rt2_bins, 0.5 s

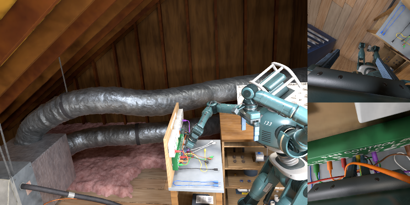R 556 -272 88, 52 -19 -83, -34 -94 0, 13. L 331 250 448, 0 0 -100, 0 -100 0, 110. Base. Camera 886 1316 1038, -10 -94 -32, -98 14 -11

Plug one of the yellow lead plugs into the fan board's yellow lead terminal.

0 127 128 130 128 129 128 198 128 128 128 128 128 128 0 128 128 128
